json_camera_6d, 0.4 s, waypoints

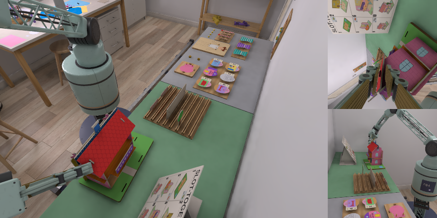R -254 192 593, 69 -13 71, -67 28 69, 17. Base. Camera 790, 2 -68 -73
{"arm": {"position": [-0.254, 0.192, 0.593], "rotation": [0.292, 0.951, -0.103, -0.666, 0.279, 0.692], "gripper": 0.017}, "base": [0.000, 0.000, 0.000]}

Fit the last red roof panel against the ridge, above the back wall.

{"arm": {"position": [-0.256, 0.205, 0.577], "rotation": [0.293, 0.951, -0.102, -0.666, 0.280, 0.691], "gripper": 0.017}, "base": [0.000, 0.000, -0.001]}
